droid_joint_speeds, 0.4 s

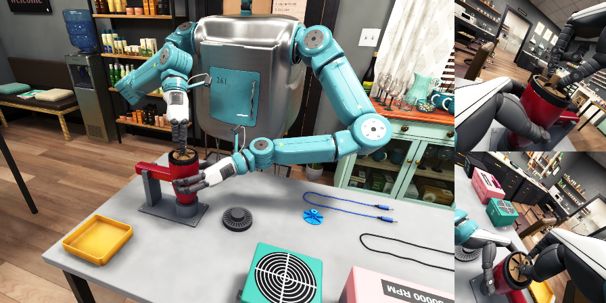R joints 64 14 -62 111 37 -88 43, 454 42 225, 4 3 -100, 82 57 5, 3, tips 17 33 124, 16 58 126, 7 44 63. L joints 36 46 -72 114 -29 -27 156, 455 43 134, 21 -92 -34, -97 -23 0, 72, tips 16 -1 126, 24 -87 125, 6 -88 126. Torso joints 362. Base. Camera 873 420 518, -76 -44 -48, -51 86 1

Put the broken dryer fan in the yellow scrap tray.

[0.07, -0.03, 0.05, 0.00, 0.07, -0.07, -0.01, 1.00, 0.000, 0.000, 0.000, 0.000, 0.000, 0.000, 0.000, 0.000, 0.000, 0.00, 0.00, 0.00, 0.00, 0.00, 0.00, 0.00, 0.40, 0.000, 0.000, 0.000, 0.000, 0.000, 0.000, 0.000, 0.000, 0.000, 0.000, 0.000, 0.000, 0.000]
